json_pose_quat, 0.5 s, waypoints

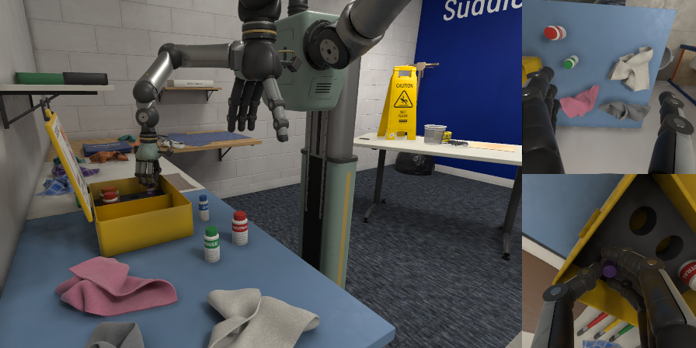R 514 -223 84, 5 4 -100, 69 72 7, 13, tips 0 -16 145, 23 0 144, 0 15 148, -23 2 145. L 399 369 342, 0 1 -100, -2 100 1, 126, tips 0 76 145, 23 -74 147, 0 -74 147, -23 -74 147. Base. Camera 670 853 412, -48 -83 -28, -87 49 1
{"right": {"position": [0.514, -0.223, 0.084], "rotation": [0.018, 0.371, 0.928, 0.030], "gripper": 0.013, "thumb": [0.000, -0.016, 0.145], "index": [0.023, 0.000, 0.144], "middle": [0.000, 0.015, 0.148], "ring": [-0.023, 0.002, 0.145]}, "left": {"position": [0.399, 0.369, 0.342], "rotation": [0.002, 0.010, -1.000, -0.003], "gripper": 0.126, "thumb": [0.000, 0.076, 0.145], "index": [0.023, -0.074, 0.147], "middle": [0.000, -0.074, 0.147], "ring": [-0.023, -0.074, 0.147]}, "base": [0.000, 0.000, 0.000]}

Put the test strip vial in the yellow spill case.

{"right": {"position": [0.515, -0.223, 0.084], "gripper": 0.021, "thumb": [0.000, -0.020, 0.145], "index": [0.023, 0.005, 0.144], "middle": [0.000, 0.020, 0.147], "ring": [-0.023, 0.006, 0.145]}, "base": [0.000, 0.000, -0.001]}
